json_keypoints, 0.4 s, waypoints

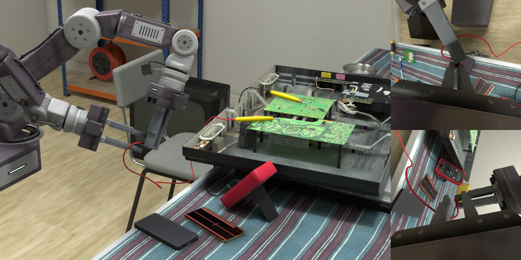R 425 257 201, 81 48 -32, 9 45 89, 26. L 460 259 204, -9 -45 -89, 11 88 -45, 9. Camera 1307 -957 866, -47 79 -39, 86 52 1
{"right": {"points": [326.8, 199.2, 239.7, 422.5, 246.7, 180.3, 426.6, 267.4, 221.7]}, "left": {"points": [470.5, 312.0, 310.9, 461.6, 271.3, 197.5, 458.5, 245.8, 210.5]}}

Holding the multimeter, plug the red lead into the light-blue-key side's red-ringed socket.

{"right": {"points": [332.3, 197.8, 239.7, 428.0, 245.3, 180.3, 432.1, 266.0, 221.7]}, "left": {"points": [469.8, 312.0, 310.3, 460.8, 267.7, 198.7, 458.4, 250.0, 207.7]}}
